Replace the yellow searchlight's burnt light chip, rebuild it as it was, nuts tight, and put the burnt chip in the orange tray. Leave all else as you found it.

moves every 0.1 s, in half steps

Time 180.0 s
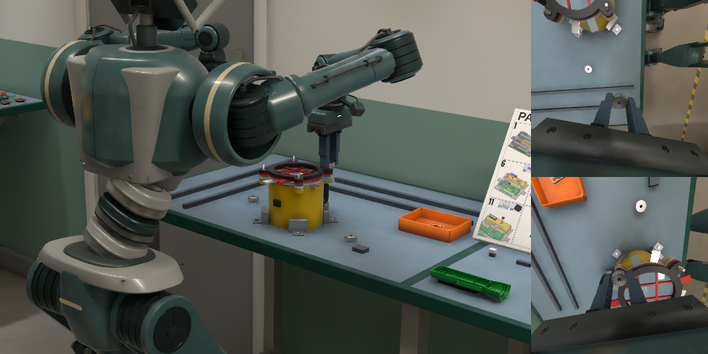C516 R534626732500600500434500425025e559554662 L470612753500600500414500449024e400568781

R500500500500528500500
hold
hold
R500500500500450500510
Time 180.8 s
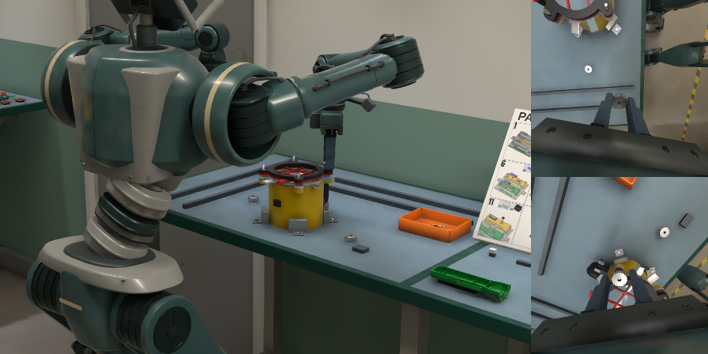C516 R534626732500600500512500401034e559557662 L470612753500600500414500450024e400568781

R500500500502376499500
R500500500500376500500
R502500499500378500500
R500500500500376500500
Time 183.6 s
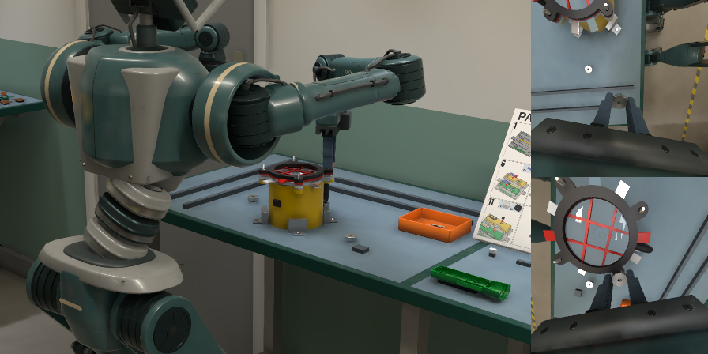C516 R534626732500600500533500594025e561565662 L470612753500600500414500450024e400568781

R500500500500624500500e499488498
R500500500500622500500
R500500500500624500500
R500500500500626500500
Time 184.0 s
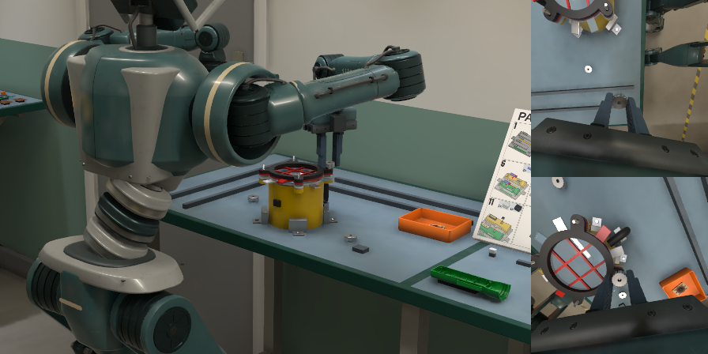C516 R534627732500600500594500533025e561563662 L470612753500600500414500450024e400568781

R500500500500624500500e497486500
R500500500500624500500
R500500500501624502500
R500500500501624502500
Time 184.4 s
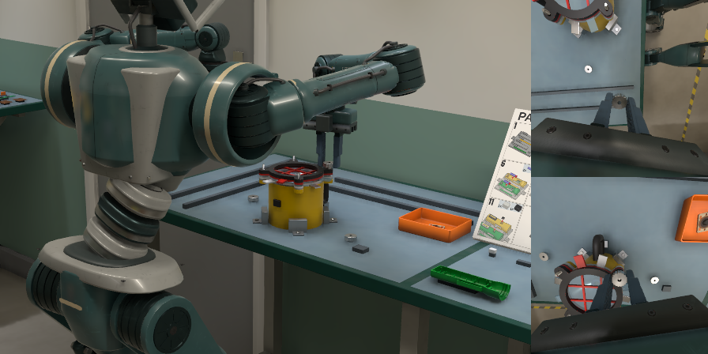C516 R534627732500600500590500457025e560560662 L470612753500600500414500450024e400568781

R500500500500624500500e496484501
R500500500500624500500
R500500500500624500500
R500500500501626502500
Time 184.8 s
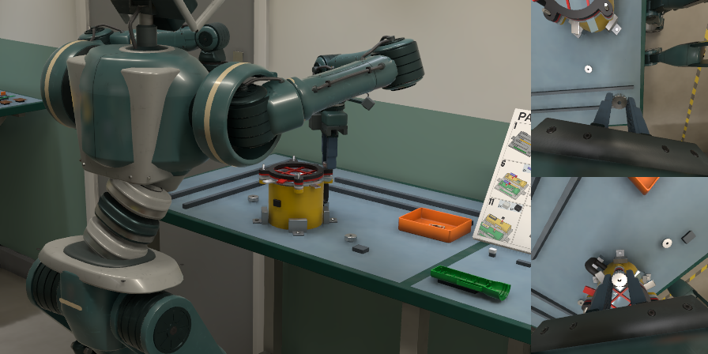C516 R534627732500600500511500401025e560558662 L470612753500600500414500450024e400568781

R500500500501624502500e494482502
R498500501500624500500
R498500501500616500500
R498498501501576502500
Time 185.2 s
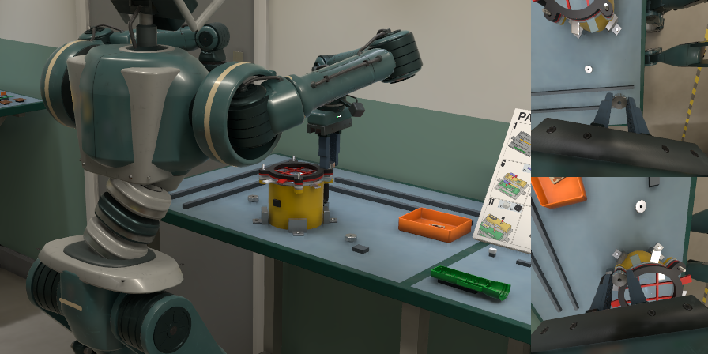C516 R534627732501600500433500425025e558554663 L470612753500600500414500450024e400568781

hold
hold
R500498500500500500500
R500498500500492500510
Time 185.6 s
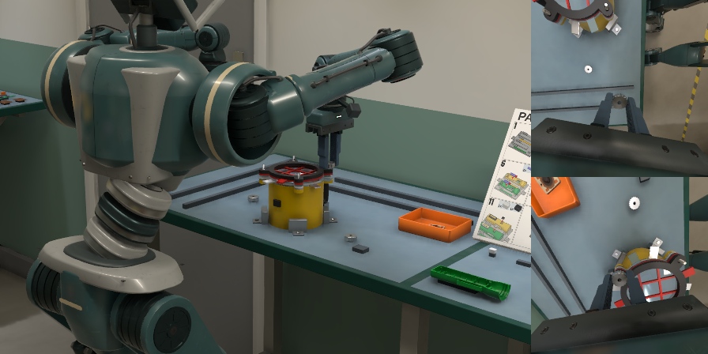C516 R534627732500600500430500429026e558554662 L470612753500600500414500450024e400568781

R500498500500450500507
R500500500500404500500
R500502500499382498500
R500502500499376498500
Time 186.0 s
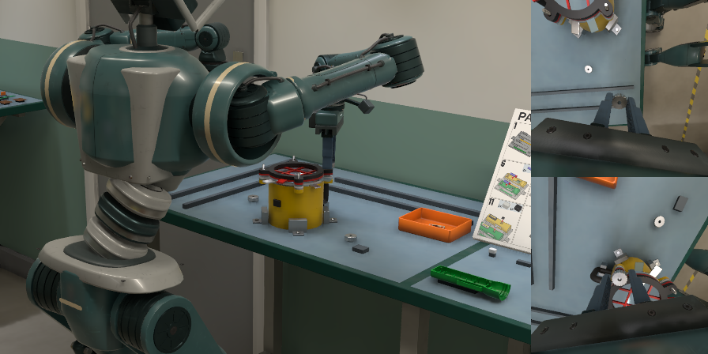C516 R534626732500600500479500402032e559557662 L470612753500600500414500450024e400568781

R500500500500376500500e503508497
R502500499500376500500
R502500499500376500500
R500502500500374500500
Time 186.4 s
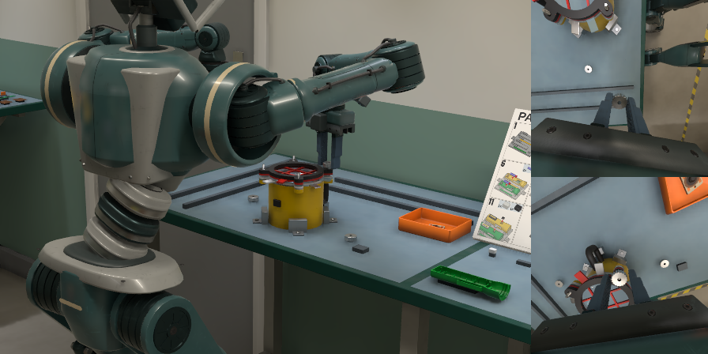C516 R534626732500600500571500430032e560559662 L470612753500600500414500450024e400568781

R500500500500376500500
R500500500502376499500
R500500500502376499500e502504499
R500500500500376500500
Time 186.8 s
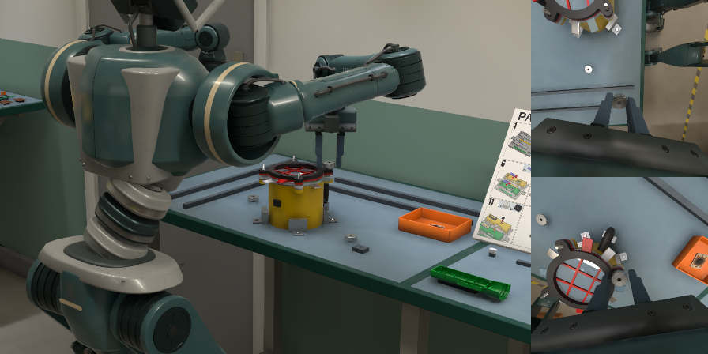C516 R534627732500600500599500512032e561562662 L470612753500600500414500450024e400568781

R500500500499374498500
R500500500499374498500
R500500500500376500500
R500500500500378500500
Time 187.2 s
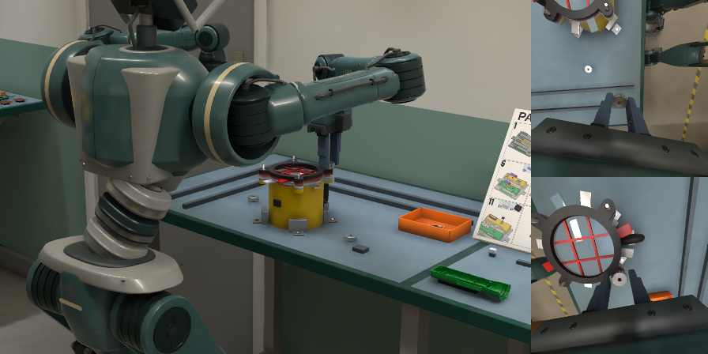C516 R534626732500600500561500579032e561564662 L470612753500600500414500450024e400568781

R500502500500378500500
R500500500500376500500e500500500
R500500500500376500500
R500500500500376500500
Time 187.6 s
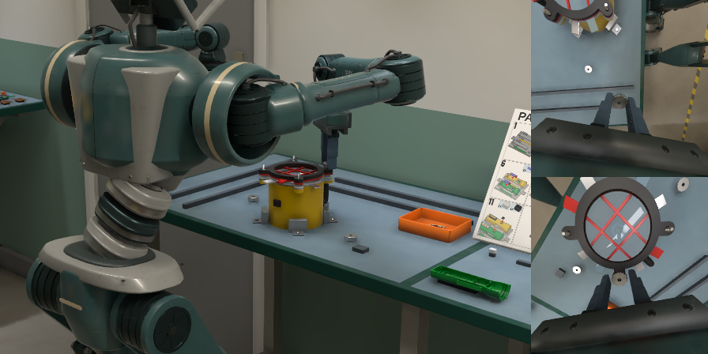C516 R534626732500600500466500594032e561565662 L470612753500600500414500450024e400568781

R500500500499378498500
R500500500499376498500
R500500500500376500500
R500500500500392500490
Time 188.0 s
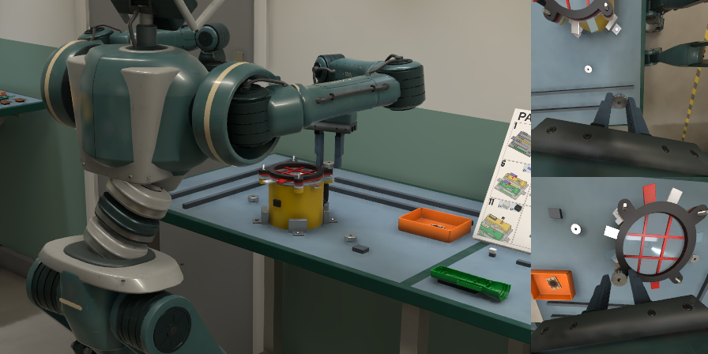C516 R534627732500600500406500533032e562567662 L470612753500600500414500450024e400568781

R500500500500474500500
R500500500500564500500e498492501
R500500500500614500500
R500500500500624500500
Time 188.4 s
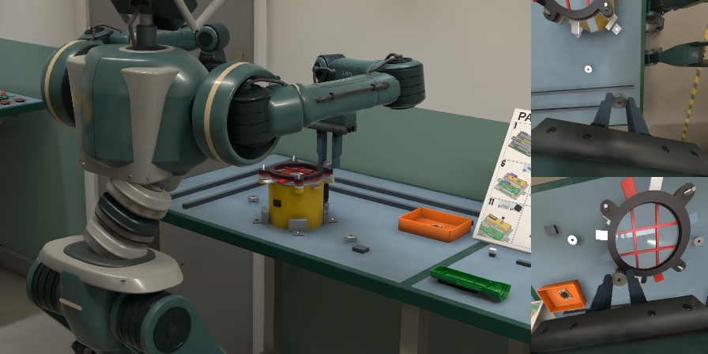C516 R534627732500600500429500570025e562567662 L470612753500600500414500450024e400568781

R500500500500624500500
R500500500500626500500e499488498
R500500500501626502500
R500500500501624502500
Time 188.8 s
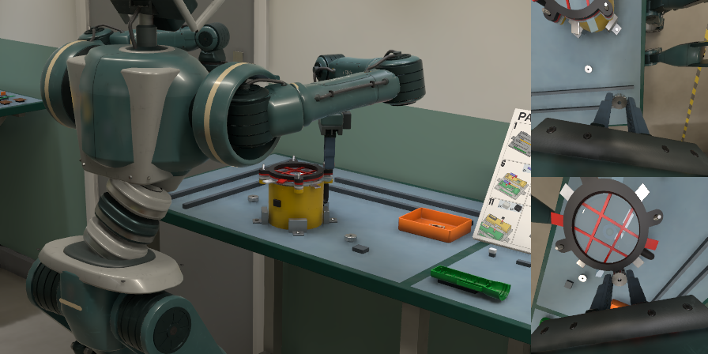C516 R534627732500600500500500600025e561565662 L470612753500600500414500450024e400568781

R500500500500624500500
R500500500500624500500e499488498
R500500500500624500500
R500500500500626500500
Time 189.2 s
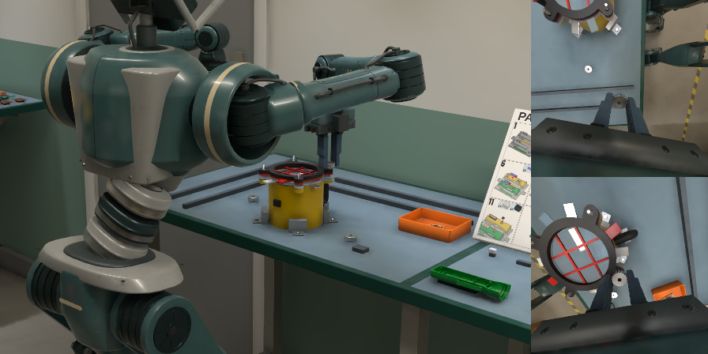C516 R534627732500600500584500554025e561563662 L470612753500600500414500450024e400568781

R500500500500626500500
R500500500500624500500e497486500
R500500500500624500500
R500500500500624500500
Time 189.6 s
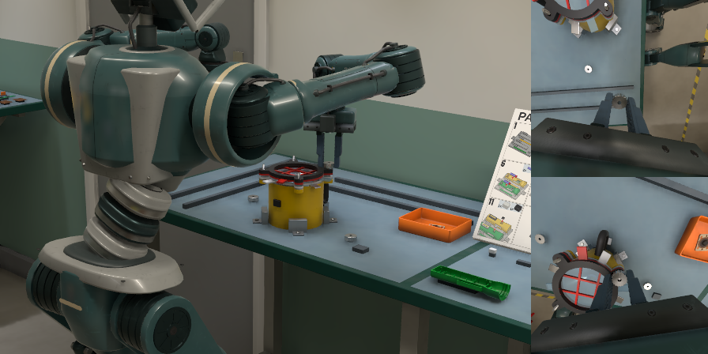C516 R534627732500600500598500478025e560561662 L470612753500600500414500450024e400568781

R500500500501624502500
R500500500501624502500e497486500
R500500500500624500500
R500500500500626500500
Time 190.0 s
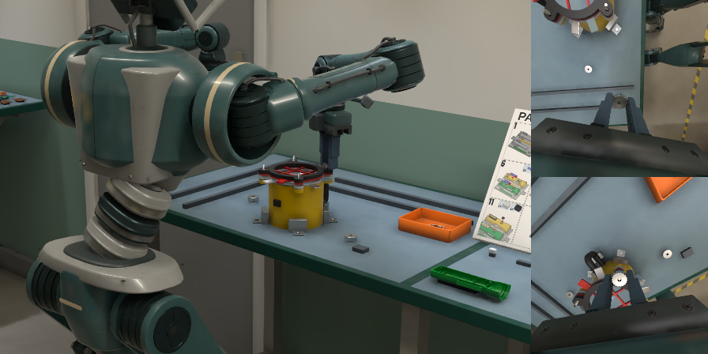C516 R534627732500600500533500406025e560558662 L470612753500600500414500450024e400568781

R500500500500626500500
R500500500500624500500e494482502
R500500500500624500500
R500500500501616502500
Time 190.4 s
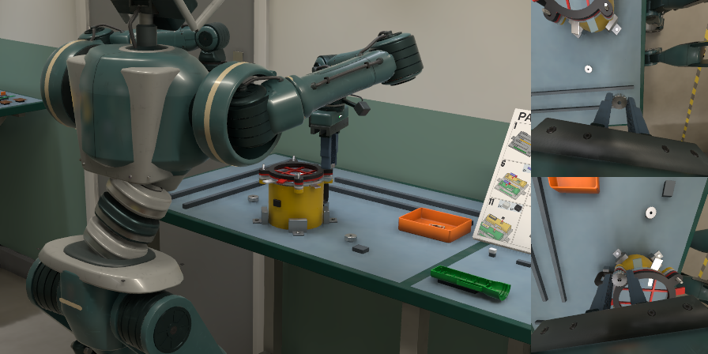C516 R534627732501600500457500410025e559555662 L470612753500600500414500450024e400568781

R500500500501574502500
R500500500500528500500
hold
hold
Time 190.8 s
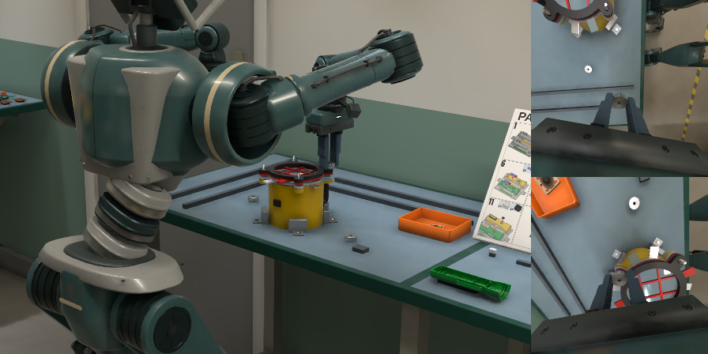C516 R534627732500600500429500429025e559554662 L470612753500600500414500450024e400568781

R500500500500450500507
R500500500500400500500
R500500500500378500500
R500500500500376500500e503510500
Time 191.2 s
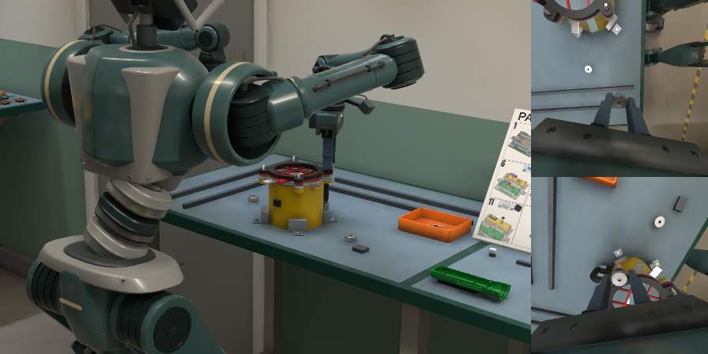C516 R534627732500600500490500401032e560557662 L470612753500600500414500450024e400568781

R500500500499376498500
R500500500499376498500
R500500500500376500500
R500500500500376500500
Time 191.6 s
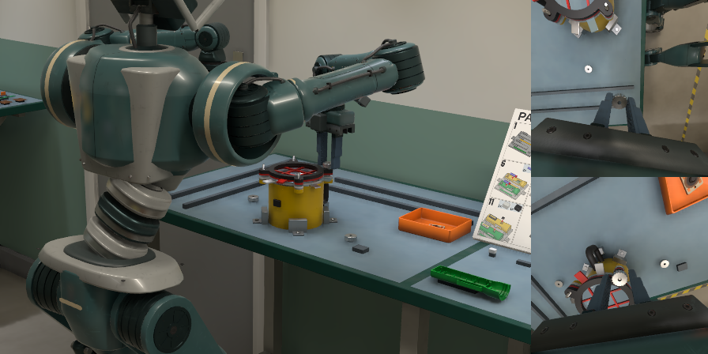C516 R534627732500600500571500430032e560559662 L470612753500600500414500450024e400568781

R500500500500376500500
R500500500500376500500e502506499
R500500500500376500500
R500500500500376500500
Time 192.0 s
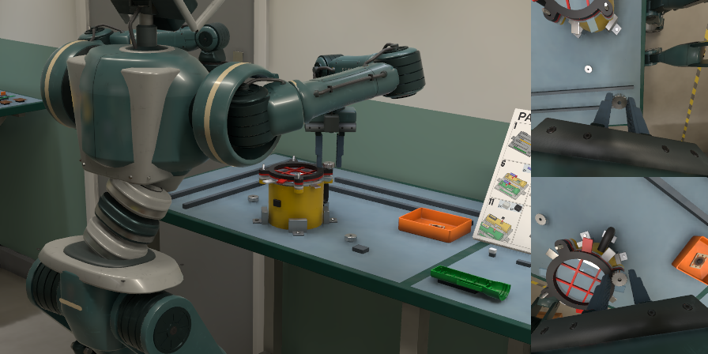C516 R534627732500600500600500501032e561562662 L470612753500600500414500450024e400568781

R500500500500376500500
R500500500500376500500
R500500500500376500500
R500502500500376500500e502504499
